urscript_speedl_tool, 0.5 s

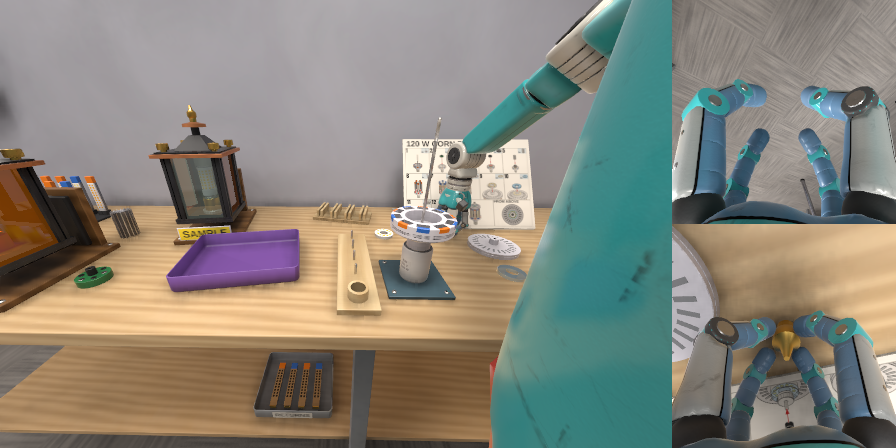R 334 289 602, -1 100 1, -47 -1 88, 24, tips 0 -18 123, 19 0 123, 0 19 123, -20 0 123. L -362 -21 -219, -1 100 -1, 97 1 -24, 41, tips 0 27 123, 27 0 123, 0 -27 123, -27 0 123. Base. Head -50 24. Camera 1074, 0 41 91, 100 0 0

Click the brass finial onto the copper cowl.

speedl(in_tool([0.000, 0.000, 0.003, 0.00, 0.00, 0.00]), a=5) # right
rq_move(247) # right
set_thumb([0.000, 0.018, -0.007]) # right
set_index([-0.023, 0.000, -0.011]) # right
set_middle([0.000, -0.026, -0.013]) # right
set_ring([0.023, 0.000, -0.011]) # right
speedl(in_tool([0.000, 0.000, 0.000, 0.00, 0.00, 0.00]), a=5) # left
rq_move(172) # left
set_thumb([0.000, 0.000, 0.000]) # left
set_index([0.000, 0.000, 0.000]) # left
set_middle([0.000, 0.000, 0.000]) # left
set_ring([0.000, 0.000, 0.000]) # left
set_base([0.000, 0.000, 0.000])
set_head([0.00, 0.00])
